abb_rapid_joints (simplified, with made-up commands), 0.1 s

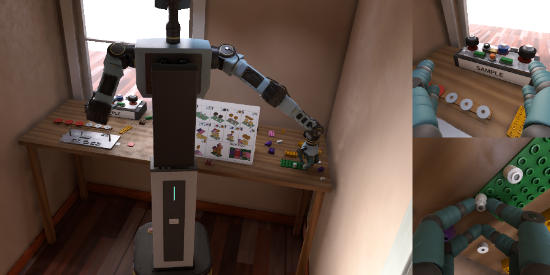R joints 119 137 -145 52 98 -47 -107, -36 -684 828, 9 -6 -99, 89 45 5, 8, tips 19 -13 130, 19 12 130, -19 5 127, -19 -5 127. L joints -56 14 14 123 42 9 68, 349 364 995, 97 12 -23, 12 -99 -1, 112, tips 19 66 131, 19 -66 131, -19 -66 131, -19 66 131. Torso joints 862. Base. Camera -1581 55 1904, 86 -12 -50, -11 -99 5
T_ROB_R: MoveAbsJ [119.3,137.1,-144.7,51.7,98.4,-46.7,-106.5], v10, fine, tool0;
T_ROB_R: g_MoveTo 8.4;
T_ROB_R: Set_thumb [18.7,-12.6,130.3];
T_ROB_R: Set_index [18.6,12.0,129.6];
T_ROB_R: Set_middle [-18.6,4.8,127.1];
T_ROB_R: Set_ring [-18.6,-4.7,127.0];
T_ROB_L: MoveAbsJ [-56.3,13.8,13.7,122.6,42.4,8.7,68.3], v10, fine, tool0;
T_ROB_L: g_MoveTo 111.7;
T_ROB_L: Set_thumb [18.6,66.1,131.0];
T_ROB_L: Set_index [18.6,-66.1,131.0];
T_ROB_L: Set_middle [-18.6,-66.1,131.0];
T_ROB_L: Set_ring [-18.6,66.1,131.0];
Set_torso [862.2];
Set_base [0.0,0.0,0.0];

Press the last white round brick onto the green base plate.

T_ROB_R: MoveAbsJ [119.5,137.2,-144.8,51.5,98.4,-46.6,-106.7], v10, fine, tool0;
T_ROB_R: g_MoveTo 0.0;
T_ROB_R: Set_thumb [19.3,13.3,115.8];
T_ROB_R: Set_index [17.6,-26.0,100.5];
T_ROB_R: Set_middle [-18.6,-25.2,104.1];
T_ROB_R: Set_ring [-18.6,24.3,105.0];
T_ROB_L: MoveAbsJ [-56.3,13.7,13.7,122.7,42.4,8.7,68.3], v10, fine, tool0;
